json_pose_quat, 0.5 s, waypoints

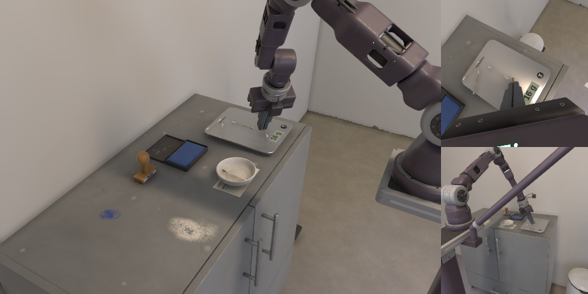R 532 -210 51, 28 -29 -92, -72 -69 0, 1. Camera 158 693 672, 40 -71 -59, -87 -49 0
{"arm": {"position": [0.532, -0.210, 0.051], "rotation": [0.079, 0.900, -0.385, 0.188], "gripper": 0.001}}

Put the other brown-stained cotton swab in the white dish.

{"arm": {"position": [0.532, -0.210, 0.063], "rotation": [0.079, 0.900, -0.386, 0.187], "gripper": 0.000}}
